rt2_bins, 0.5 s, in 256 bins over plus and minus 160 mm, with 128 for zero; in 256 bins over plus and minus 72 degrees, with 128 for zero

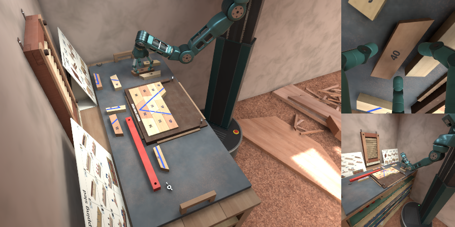R 343 -424 67, 0 0 -100, 59 81 0, 70, tips 0 -43 153, 37 21 152, -37 22 153. Base. Camera 1260 321 872, -60 -35 -72, -51 86 1

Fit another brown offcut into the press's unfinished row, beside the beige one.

0 128 128 114 128 128 128 134 128 128 128 128 128 128 128 128 128 128 128 128
